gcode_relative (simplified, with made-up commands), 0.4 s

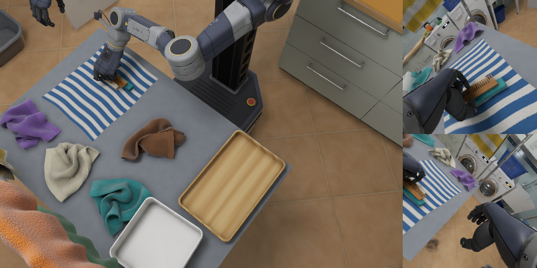R 418 -414 132, 0 0 -100, 99 17 0, 50, tips 15 15 125, 21 79 125, 4 79 125, -12 80 122, -27 82 109. L 445 -169 25, 0 0 -100, -100 4 0, 15, tips 17 -26 107, 18 -66 108, 6 -44 65, -10 -42 57, -21 -41 52. Base. Camera 766 494 1099, -30 -23 -93, -61 79 0

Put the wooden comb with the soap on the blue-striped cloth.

T1 G91 G1 X0.0 Y0.0 Z0.0 A0.0 B0.0 C0.0 S49.4
T2 G91 G1 X0.3 Y0.3 Z-5.0 A0.1 B0.0 C0.5 S0.0
